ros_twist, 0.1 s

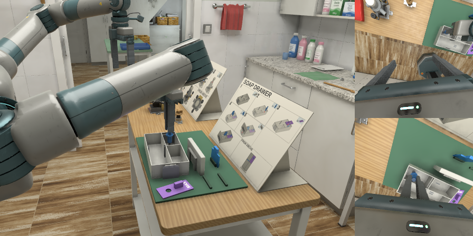R 646 50 98, 0 0 -100, -13 -99 0, 14. L 571 279 303, 0 0 -100, 0 -100 0, 128. Camera 64 -763 565, 56 73 -39, 80 -60 1

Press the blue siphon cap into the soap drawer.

right_twist: {linear: {x: 0.006, y: 0.003, z: -0.042}, angular: {x: 0.00, y: 0.00, z: 0.00}}
right_gripper: {position: 0.000}
left_twist: {linear: {x: 0.000, y: 0.000, z: 0.000}, angular: {x: 0.00, y: 0.00, z: 0.00}}
left_gripper: {position: 0.128}
